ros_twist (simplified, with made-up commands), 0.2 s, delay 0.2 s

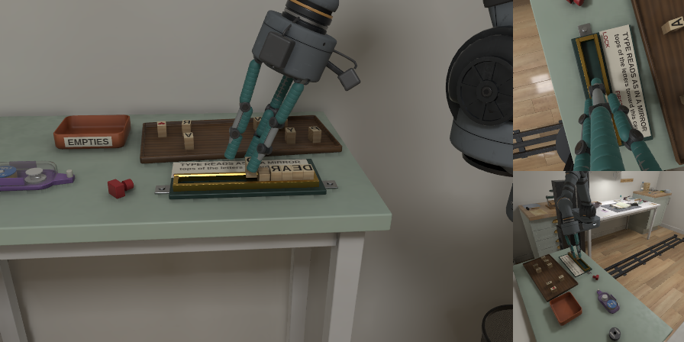R 453 -239 55, 37 0 -93, 45 -87 18, 29. Camera 516 408 342, -11 -89 -43, -99 11 2

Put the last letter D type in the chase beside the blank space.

twist: {linear: {x: -0.007, y: 0.003, z: -0.025}, angular: {x: 0.00, y: 0.00, z: 0.04}}
gripper: {position: 0.025}
